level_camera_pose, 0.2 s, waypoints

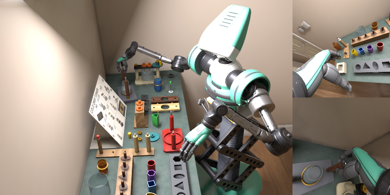R -247 1061 2001, 1 100 -2, -89 2 46, 17, tips 15 30 124, 24 62 125, 7 63 125, -10 43 56, -22 42 51. L 131 917 978, 0 100 0, 91 0 41, 96, tips 15 12 123, 21 -106 124, 4 -106 125, -12 -107 122, -28 -104 102. Base. Camera 1226, -4 54 84, 100 8 0
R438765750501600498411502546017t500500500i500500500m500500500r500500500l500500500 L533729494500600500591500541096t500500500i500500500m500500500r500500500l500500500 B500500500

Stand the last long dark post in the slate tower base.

R438766750501600498411502546018t500499500i500501500m500501500l501500500
